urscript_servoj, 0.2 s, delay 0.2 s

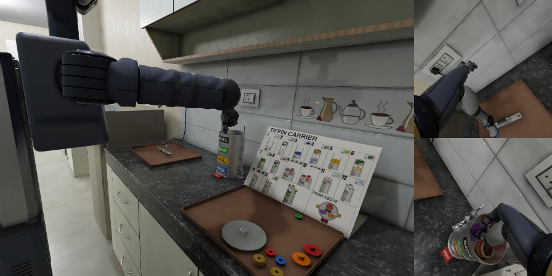R joints 85 15 -85 66 69 -57 25, 690 -3 220, 0 0 -100, 87 49 0, 2, tips 16 35 124, 16 57 126, 7 45 63, -10 43 56, -22 42 50. L joints 74 70 -61 107 63 -66 36, 590 356 318, 17 0 -98, -98 3 -17, 96, tips 15 37 106, 21 -130 107, 4 -131 108, -13 -131 105, -30 -124 84. Torso joints 796. Base. Camera -26 -742 426, 61 76 -23, 78 -62 4
servoj([1.4860, 0.2673, -1.4893, 1.1503, 1.2095, -0.9917, 0.4417]) # right
rq_move(251) # right
set_thumb([0.016, 0.035, 0.124]) # right
set_index([0.016, 0.057, 0.126]) # right
set_middle([0.007, 0.045, 0.063]) # right
set_ring([-0.010, 0.043, 0.056]) # right
set_little([-0.022, 0.042, 0.050]) # right
servoj([1.2948, 1.2224, -1.0595, 1.8591, 1.0933, -1.1492, 0.6224]) # left
rq_move(0) # left
set_thumb([0.015, 0.037, 0.106]) # left
set_index([0.021, -0.130, 0.107]) # left
set_middle([0.004, -0.131, 0.108]) # left
set_ring([-0.013, -0.131, 0.105]) # left
set_little([-0.030, -0.124, 0.084]) # left
set_torso([0.796])
set_base([0.000, 0.000, 0.0000])

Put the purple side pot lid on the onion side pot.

servoj([1.4766, 0.2605, -1.4911, 1.1356, 1.2095, -0.9887, 0.4334]) # right
rq_move(254) # right
set_thumb([0.018, 0.051, 0.118]) # right
set_index([0.019, 0.041, 0.119]) # right
set_middle([0.007, 0.045, 0.062]) # right
set_little([-0.021, 0.041, 0.051]) # right
servoj([1.2950, 1.2205, -1.0599, 1.8570, 1.0929, -1.1495, 0.6217]) # left
set_ring([-0.013, -0.131, 0.104]) # left
set_little([-0.030, -0.125, 0.084]) # left
set_base([0.000, 0.000, -0.0003])
